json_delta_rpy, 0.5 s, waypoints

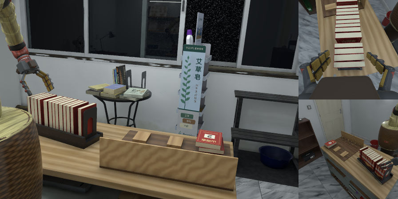R 682 176 204, -16 -54 -82, -96 29 0, 124. Base. Camera -595 -602 588, 95 15 -27, 17 -98 5

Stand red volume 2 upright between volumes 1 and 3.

{"arm": {"position": {"x": -21.3, "y": -149.9, "z": 16.6}, "rotation": {"roll": 17.6, "pitch": 5.6, "yaw": 17.8}}, "base": {"forward": -0.1, "left": -0.2, "turn_left": 0.0}}
